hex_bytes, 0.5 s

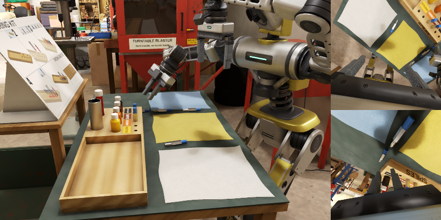R -77 362 1071, -60 80 -7, 61 39 -69, 27. L 151 178 851, 0 100 0, -55 0 83, 110. Base. Camera 453, 0 37 93, 100 1 0

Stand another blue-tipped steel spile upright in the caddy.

8B07D08227C4881C1FC1A800800800800800800000800800800
